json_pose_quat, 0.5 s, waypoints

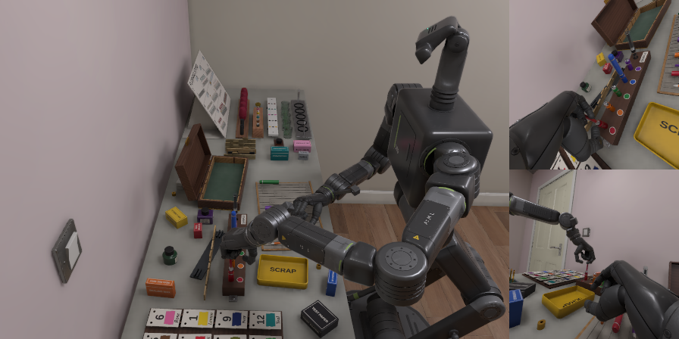R 347 63 82, 31 78 -55, 72 18 67, 11, tips 15 28 124, 15 65 126, 7 44 74, -10 41 66, -21 40 59. L 533 238 116, 1 0 -100, -82 57 -1, 6, tips 17 -32 106, 18 -63 108, 7 -43 73, -10 -40 66, -22 -39 60. Base. Camera 493 1087 980, 0 -83 -56, -100 -2 2
{"right": {"position": [0.347, 0.063, 0.082], "rotation": [0.063, -0.432, -0.767, -0.471], "gripper": 0.011, "thumb": [0.015, 0.028, 0.124], "index": [0.015, 0.065, 0.126], "middle": [0.007, 0.044, 0.074], "ring": [-0.010, 0.041, 0.066], "little": [-0.021, 0.040, 0.059]}, "left": {"position": [0.533, 0.238, 0.116], "rotation": [0.004, -0.466, 0.885, -0.003], "gripper": 0.006, "thumb": [0.017, -0.032, 0.106], "index": [0.018, -0.063, 0.108], "middle": [0.007, -0.043, 0.073], "ring": [-0.010, -0.040, 0.066], "little": [-0.022, -0.039, 0.060]}, "base": [0.000, 0.000, 0.000]}

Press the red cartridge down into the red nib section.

{"right": {"index": [0.016, 0.065, 0.125], "middle": [0.007, 0.044, 0.073], "ring": [-0.010, 0.041, 0.065]}, "left": {"position": [0.530, 0.239, 0.097], "rotation": [-0.001, -0.466, 0.885, 0.003], "index": [0.019, -0.063, 0.108], "middle": [0.006, -0.044, 0.075], "little": [-0.021, -0.039, 0.060]}}
